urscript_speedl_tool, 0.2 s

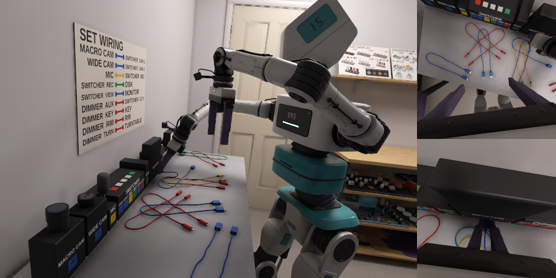R -184 420 1066, -45 89 5, 11 0 99, 19. L 47 189 839, 0 100 0, -30 0 96, 128. Base. Camera 468, 2 23 97, 100 -9 0

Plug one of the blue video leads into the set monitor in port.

speedl(in_tool([0.004, -0.001, 0.004, 0.02, -0.01, -0.02]), a=5) # right
rq_move(198) # right
speedl(in_tool([0.000, 0.000, 0.000, 0.00, 0.00, 0.00]), a=5) # left
rq_move(0) # left
set_base([-0.002, 0.001, 0.00])
